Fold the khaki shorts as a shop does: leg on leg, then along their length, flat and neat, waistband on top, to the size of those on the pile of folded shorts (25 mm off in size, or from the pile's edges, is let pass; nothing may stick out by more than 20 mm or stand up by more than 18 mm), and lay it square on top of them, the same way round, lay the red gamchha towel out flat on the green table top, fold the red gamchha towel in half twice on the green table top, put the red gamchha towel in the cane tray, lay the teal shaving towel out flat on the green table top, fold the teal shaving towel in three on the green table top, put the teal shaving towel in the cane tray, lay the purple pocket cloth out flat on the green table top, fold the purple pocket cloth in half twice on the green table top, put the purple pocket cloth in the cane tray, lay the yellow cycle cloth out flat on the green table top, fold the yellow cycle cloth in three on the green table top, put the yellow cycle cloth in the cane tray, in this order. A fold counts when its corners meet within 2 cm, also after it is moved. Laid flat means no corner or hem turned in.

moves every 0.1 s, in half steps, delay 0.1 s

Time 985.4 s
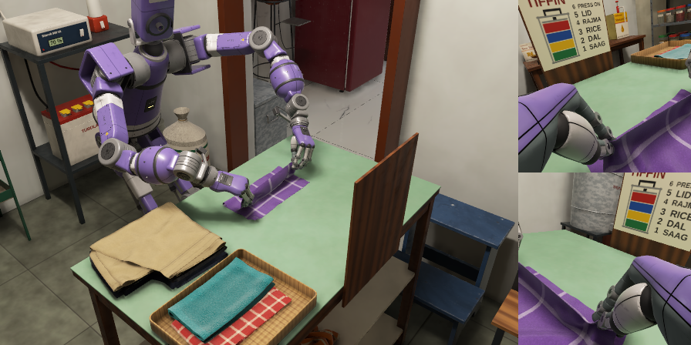C533 R483726566534588533591478464000t512547624i522549625m501552627r487547621e380702593 L523725612472588462453521585000t515453623i522446627m503453626r488453622e499649706

hold
hold
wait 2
R502502498 L502502498
R506506496 L506506496
R508510494 L508510494
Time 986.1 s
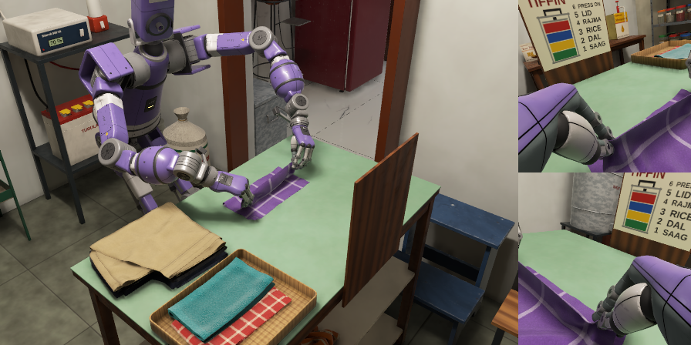C533 R483726566534588533591478464000t512547624i522549625m501552627r487547621e381702593 L524726612472588462453522585000t515453623i522446627m503453626r488453622e499649706

R510512491 L510514491e502520492
R510514491e508502504 L510516491e502524492
R510516491e516498503 L512516491e499524490
R511514489 L509512489e499522490
R511514489 L510514491
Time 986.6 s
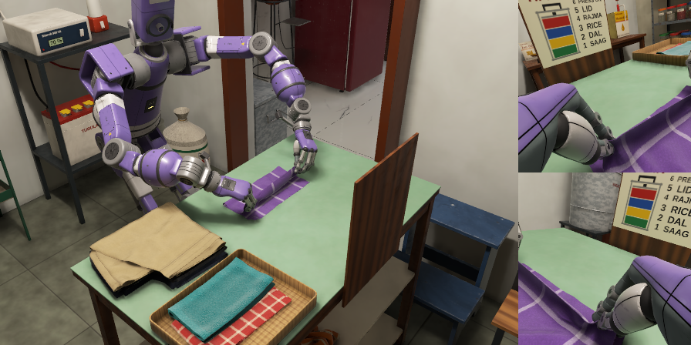C533 R485729564534588533591478464000t512547624i522549625m501552627r487547621e385701594 L526729610472588462453521585000t515453623i522446627m503453626r488453622e499654703

R510516491 L510516493
R510516493 L510514491
R508512494 L508512494
R506508494 L508510496e500518498
Le502514502
